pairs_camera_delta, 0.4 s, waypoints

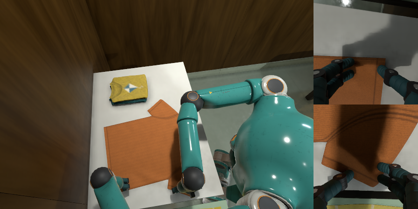R 126 364 784, 3 53 85, 97 -22 10, 40, tips 0 -29 145, 12 27 146, -12 28 146. L -172 365 792, 3 52 85, -97 21 -9, 39, tips 0 28 145, 12 -27 147, -12 -27 147. Base. Camera 1660, -2 -52 -85

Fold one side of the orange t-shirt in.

R: position x=+0 y=+0 z=+3 rotation rx=+0.1 ry=+0.1 rz=+0.0 grip=-40 thumb thumb_x=+0 thumb_y=+27 thumb_z=-9 index index_x=+0 index_y=-21 index_z=-6 middle middle_x=+0 middle_y=-22 middle_z=-6 | L: position x=+2 y=+0 z=+3 rotation rx=-0.1 ry=+0.1 rz=+0.0 grip=-39 thumb thumb_x=+0 thumb_y=-25 thumb_z=-9 index index_x=+0 index_y=+21 index_z=-6 middle middle_x=+0 middle_y=+20 middle_z=-6 | base forward=+0 left=+0 turn_left=+0.0
